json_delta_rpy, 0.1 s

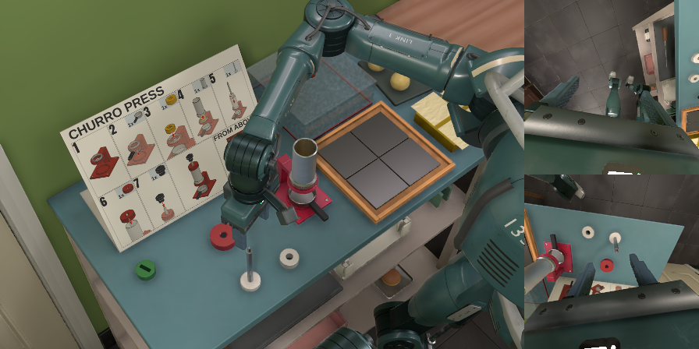R 471 -126 196, -1 0 -100, 59 80 0, 62. L 387 228 263, 0 0 -100, 0 -100 0, 110. Base. Camera 497 507 1242, -4 -58 -81, -100 8 0

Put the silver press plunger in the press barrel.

{"right": {"position": {"x": 1.8, "y": 3.2, "z": -5.6}, "rotation": {"roll": -0.1, "pitch": -0.1, "yaw": 1.1}}}
